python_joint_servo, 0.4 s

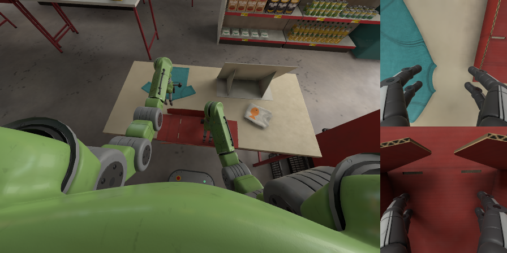R joints -20 -9 30 83 133 130 -27, 430 -68 15, 0 0 -100, -100 -1 0, 126, tips 18 -74 147, 18 74 146, -18 74 146, -18 -74 146. L joints 1 28 27 42 41 -120 42, 624 207 72, 0 0 -100, -100 -3 0, 91, tips 18 56 147, 18 -51 147, -18 -53 147, -18 53 147. Torso joints 754. Base. Camera 92 8 779, 42 5 -91, 11 -99 0
right.servo_j([-0.356, -0.158, 0.519, 1.445, 2.320, 2.269, -0.470])
right.gripper.move(0.126)
right.move_thumb(0.018, -0.074, 0.147)
right.move_index(0.018, 0.074, 0.146)
right.move_middle(-0.018, 0.074, 0.146)
right.move_ring(-0.018, -0.074, 0.146)
left.servo_j([0.017, 0.488, 0.469, 0.732, 0.709, -2.087, 0.725])
left.gripper.move(0.091)
left.move_thumb(0.018, 0.056, 0.147)
left.move_index(0.018, -0.051, 0.147)
left.move_middle(-0.018, -0.053, 0.147)
left.move_ring(-0.018, 0.053, 0.147)
torso.move(0.754)
base.move(0.000, 0.000, 0.000)

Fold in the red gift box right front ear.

right.servo_j([-0.355, -0.156, 0.507, 1.442, 2.332, 2.252, -0.462])
right.gripper.move(0.117)
right.move_index(0.018, 0.069, 0.148)
right.move_middle(-0.018, 0.070, 0.148)
right.move_ring(-0.018, -0.074, 0.147)
left.servo_j([0.018, 0.505, 0.441, 0.726, 0.688, -2.050, 0.682])
left.gripper.move(0.061)
left.move_thumb(0.018, 0.044, 0.146)
left.move_index(0.018, -0.031, 0.131)
left.move_middle(-0.018, -0.032, 0.132)
left.move_ring(-0.018, 0.032, 0.132)
